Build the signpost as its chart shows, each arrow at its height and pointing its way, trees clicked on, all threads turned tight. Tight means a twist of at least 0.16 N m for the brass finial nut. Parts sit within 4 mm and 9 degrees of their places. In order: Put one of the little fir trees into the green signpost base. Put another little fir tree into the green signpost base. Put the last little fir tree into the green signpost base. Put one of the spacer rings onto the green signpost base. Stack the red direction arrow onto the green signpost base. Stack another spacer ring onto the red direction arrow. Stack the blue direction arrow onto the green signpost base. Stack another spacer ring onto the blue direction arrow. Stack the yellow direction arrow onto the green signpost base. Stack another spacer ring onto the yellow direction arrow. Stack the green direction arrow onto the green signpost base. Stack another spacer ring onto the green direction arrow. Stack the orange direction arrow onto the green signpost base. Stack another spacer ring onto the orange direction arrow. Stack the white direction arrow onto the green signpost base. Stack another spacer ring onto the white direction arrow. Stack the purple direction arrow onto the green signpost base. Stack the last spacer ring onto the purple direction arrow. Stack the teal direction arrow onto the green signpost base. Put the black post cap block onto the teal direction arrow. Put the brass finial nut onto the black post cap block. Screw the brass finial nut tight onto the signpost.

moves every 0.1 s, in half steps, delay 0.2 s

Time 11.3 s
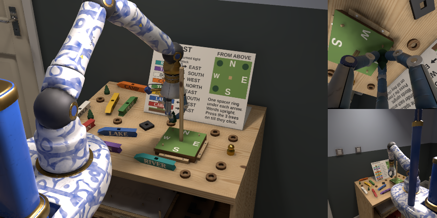C531 R505706581499600500537501593014t500486646i513507645m486508646e452589548

hold
hold
hold
R500506500497500501500t500512494i486493493m517492491
R500514500
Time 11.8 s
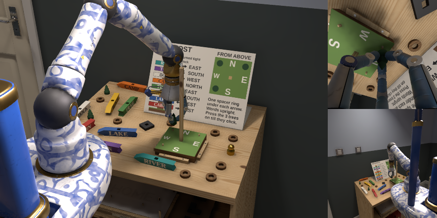C531 R505707581499600500537500593014t500486646i513507645m486507646e453591549

R499518502498500499500
R498520499498500499500
R498522499
R500522500
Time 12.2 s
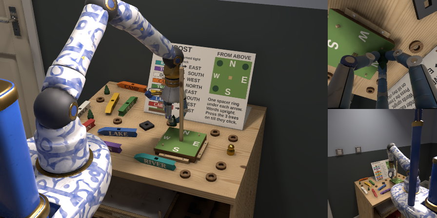C531 R505710581499600498537502593014t500486646i513507646m487508646e453593550

R500518500t500511494i485493492
R500516500
R500516500
R500514500
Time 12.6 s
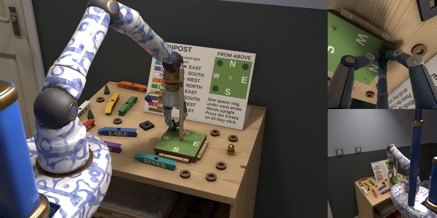C531 R504714581499600498537503593014t500486646i513507646m487508646e455595552

R500522500
R502524501
R500524500i485492492m515491492
R500524500
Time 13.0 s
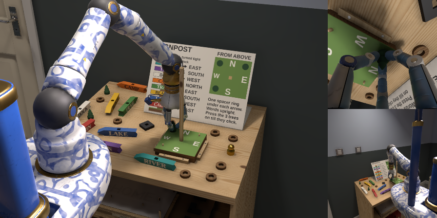C531 R504716581499600498537502593014t500486646i513507645m487508646e455596552

hold
hold
R500510500
R500498500
R500492500
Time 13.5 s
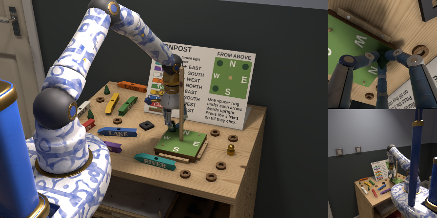C531 R504716581499600498537502593014t500485645i513506645m487507645e455596552

R500488500e492498502
hold
R500494500
hold
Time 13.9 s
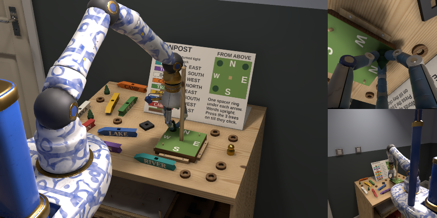C531 R505715581499600498537502593014t500485646i513506645m486507646e454596552

hold
R500502500
R500506500t500510496i489495494m512493493
R500504500t500503499i496498498m504498498
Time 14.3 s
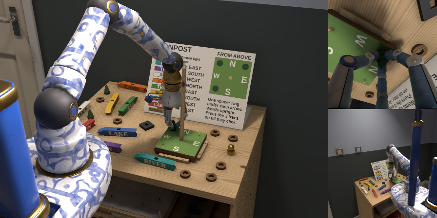C531 R505714581499600498536502593014t500485646i513506645m486507646e454596552

Rt500499500i501500500m499500500
Rt500499500i501500500m499501500
Rt500498500i501501500m498501500
Rt500498500i501501500m498501500
Rt500494500i505503500m495503500
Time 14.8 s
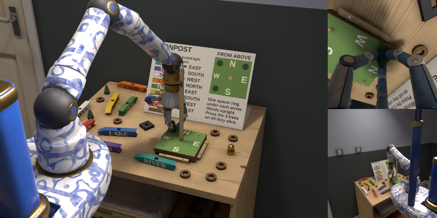C531 R504715581499600498537502593019t500483647i515507646m485508647e454596552

Rt500490500i509506500m491505500
Rt500491500i508506500m492505500
hold
hold
Rt500499500
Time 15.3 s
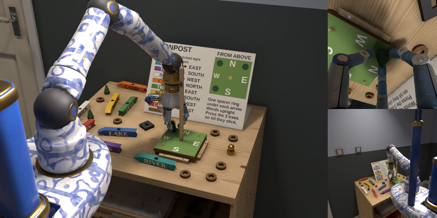C531 R505715581499600498537502593036t500473647i522512646m477513646e454596552

hold
R500496500
R500482500
R496466503
R489454512500504500500
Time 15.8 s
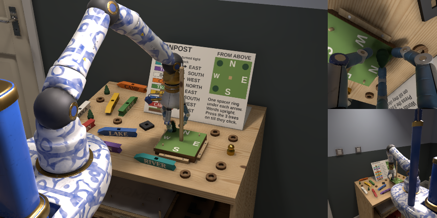C531 R505715581499600498537502593041t500471647i524514646m475514647e454596552

R478448527502510501500t500499500i501501501m499501500
R461454549505530503500
R448464567509550505500i501501500
R439472580511564509500
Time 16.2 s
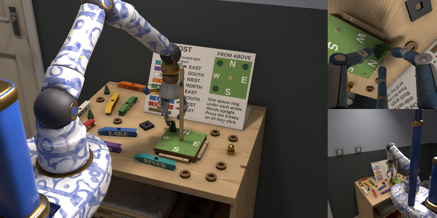C531 R502706584499600499540502592042t500471647i525514646m475514647e450591550

R430478587512570511500
R427484590512572511500
R425488589513572514500e453516517
R426490587513572519500
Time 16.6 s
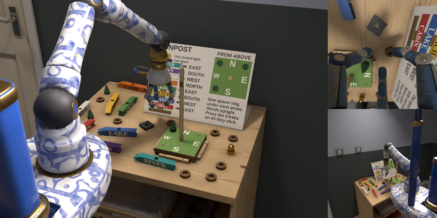C531 R489699601495600507576499565043t500470647i525515646m474515647e441591552

R421492587512572520500
R421496587509572521500
R421500584508570523500
R421504587509570525500
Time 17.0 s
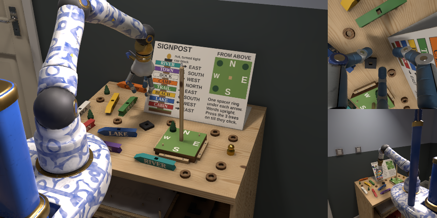C531 R471696621489598519599508515044t500470647i526515646m474515647e431595556

R423508588509570525500
R425512589507568529500
R425516589507568532500
R430522587506566533500
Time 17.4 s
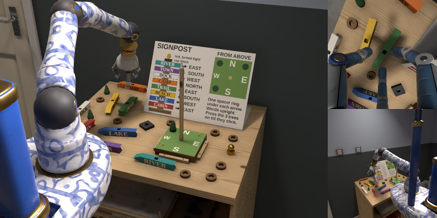C531 R454697640485594530590526464044t500470647i526515646m474515647e424602560

R433526586505564532500
R444532574505552528500
R461538554504536521500
R478538536504522514500
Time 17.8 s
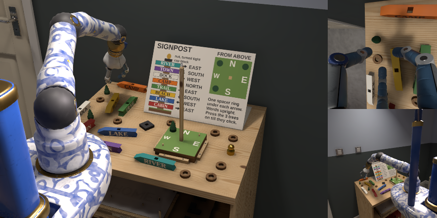C531 R437701660480589540553544427044t500470647i526515646m474515647e421615565

R492534518
R499522506
hold
R502500501
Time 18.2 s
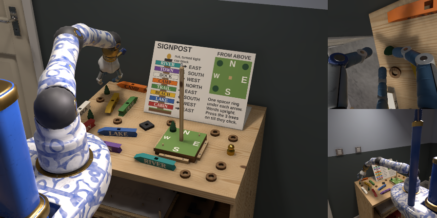C531 R431709668479587544534549420044t500470647i526515646m474515647e422626567

hold
hold
R497512498e490512501
R494528499e492522502
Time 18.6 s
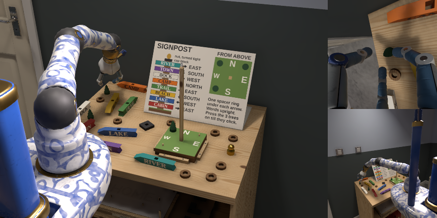C531 R431710668479587545534550420044t500470647i526515646m474515647e422626567

R492540502
R494544503
R495542504
R497532505t500503500i498499500m502498500
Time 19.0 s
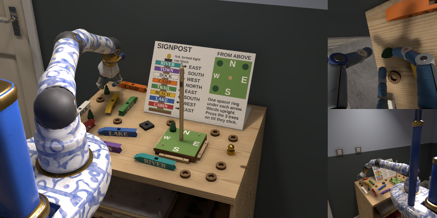C531 R430715668479587545534550420044t500470647i526515646m474515647e421630568

R498520503t500509500i493496500m507496500
R499512502t500512500i490494500m510494500
R500506500t500513500i490494500m511494500
Rt500506500i490494500m510494500
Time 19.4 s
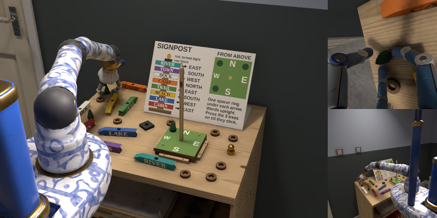C531 R429723669479587545534550420038t500474647i524514646m476514647e423637568

Rt500501499i499499499m502499499
Rt500506496i493496495m508496495
Rt500512494i487494492m513493492
Rt500514493i483491491m517491490
